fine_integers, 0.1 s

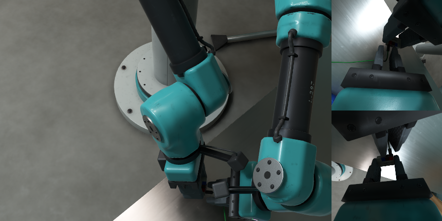R 773 -4 54, 28 24 -93, 94 -25 22, 34. L 795 40 53, -21 -65 -73, -98 14 16, 18. Camera 1032 -71 769, -51 2 -86, 4 100 0
77341,-380,5443,-23960,-19202,-5933,3411,79516,4011,5281,16545,-18034,4717,1806

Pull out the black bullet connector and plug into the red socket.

77441,-371,5445,-24325,-18785,-5836,49,79765,5403,5981,16573,-18023,4729,1806
